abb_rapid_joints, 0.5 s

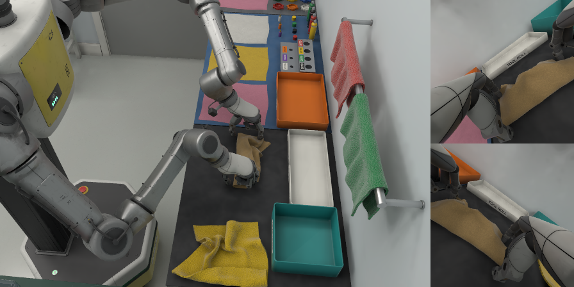R joints 31 20 -48 103 6 -83 60, 630 -61 17, 2 4 -100, 100 0 2, 39, tips 12 13 134, 16 88 135, 7 47 81, -11 43 71. L joints 75 47 -94 95 -140 51 -93, 644 128 17, 2 -5 -100, -100 5 -2, 48, tips 11 -7 134, 16 -95 136, 7 -47 80, -11 -44 71. Torso joints 702. Base. Camera 608 -766 1036, -5 64 -77, 100 7 0
T_ROB_R: MoveAbsJ [31.2,20.3,-48.5,102.7,5.7,-83.3,60.5], vmax, fine, tool0;
T_ROB_R: g_MoveTo 38.6;
T_ROB_R: Set_thumb [12.4,13.0,133.9];
T_ROB_R: Set_index [16.4,88.3,135.2];
T_ROB_R: Set_middle [7.0,47.3,80.8];
T_ROB_R: Set_ring [-10.8,43.3,71.3];
T_ROB_L: MoveAbsJ [75.2,46.9,-94.0,95.4,-140.1,51.1,-92.9], vmax, fine, tool0;
T_ROB_L: g_MoveTo 48.2;
T_ROB_L: Set_thumb [11.4,-6.6,134.1];
T_ROB_L: Set_index [16.2,-95.0,135.6];
T_ROB_L: Set_middle [6.5,-47.1,80.1];
T_ROB_L: Set_ring [-10.9,-43.6,70.9];
Set_torso [702.5];
Set_base [0.0,0.0,0.0];

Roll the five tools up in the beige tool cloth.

T_ROB_R: MoveAbsJ [30.0,19.6,-47.0,102.9,5.1,-82.7,62.8], vmax, fine, tool0;
T_ROB_R: g_MoveTo 38.4;
T_ROB_R: Set_thumb [12.6,13.1,133.9];
T_ROB_R: Set_index [16.4,88.1,135.2];
T_ROB_R: Set_middle [7.0,47.2,80.8];
T_ROB_R: Set_ring [-10.8,43.7,70.8];
T_ROB_L: MoveAbsJ [73.7,47.3,-92.1,95.6,-140.5,51.5,-88.8], vmax, fine, tool0;
T_ROB_L: g_MoveTo 50.1;
T_ROB_L: Set_thumb [11.4,-5.6,134.1];
T_ROB_L: Set_index [16.2,-97.0,135.6];
T_ROB_L: Set_middle [6.5,-46.9,80.2];
T_ROB_L: Set_ring [-10.9,-43.4,70.5];
Set_base [0.0,-0.1,0.0];
